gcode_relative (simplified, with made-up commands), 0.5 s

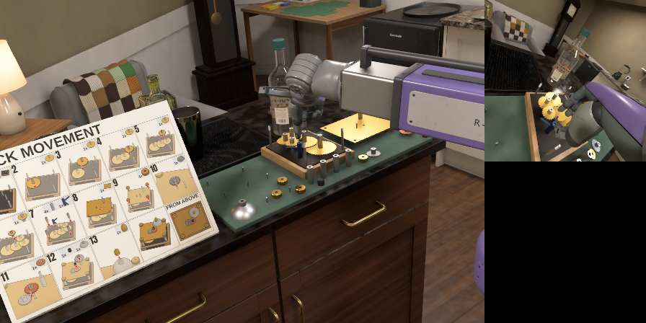R 646 322 119, 18 5 -98, 91 -39 15, 23, tips 15 29 122, 24 67 123, 6 67 123, -9 31 78, -18 32 69. Base. Camera -412 626 599, 88 -13 -45, -21 -97 -12

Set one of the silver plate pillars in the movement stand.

G91 G1 X-48.6 Y-24.0 Z-10.6 A-2.4 B7.7 C15.0 S24.4
